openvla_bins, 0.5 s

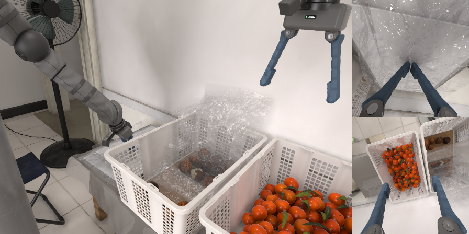R 259 -63 483, -3 91 42, -68 -33 66, 124. L -201 154 1058, 25 70 67, -75 -30 59, 2. Camera 624, 3 -91 -42

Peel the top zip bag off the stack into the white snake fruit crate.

128 128 128 128 128 128 255 129 110 120 128 128 128 10
